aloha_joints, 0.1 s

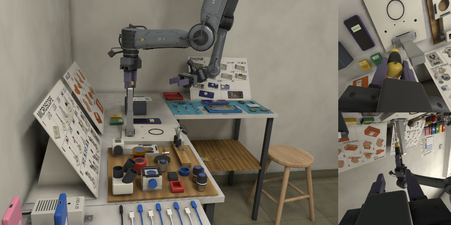R joints 21 35 -110 60 57 40 -120, 313 -114 190, 42 91 -6, -91 42 0, 46. L joints 8 -2 3 83 -68 -95 -120, 431 184 219, -1 3 -100, 9 100 3, 32. Torso joints 698. Base. Camera -113 1353 515, 28 -91 -31, -95 -31 5
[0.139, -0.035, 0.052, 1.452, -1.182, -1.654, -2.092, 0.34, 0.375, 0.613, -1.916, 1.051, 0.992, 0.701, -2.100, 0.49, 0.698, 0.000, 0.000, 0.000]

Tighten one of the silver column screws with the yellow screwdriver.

[0.100, -0.031, 0.022, 1.504, -0.964, -1.654, -1.925, 0.24, 0.372, 0.609, -1.912, 1.043, 0.992, 0.704, -2.098, 0.49, 0.699, 0.000, 0.000, 0.000]
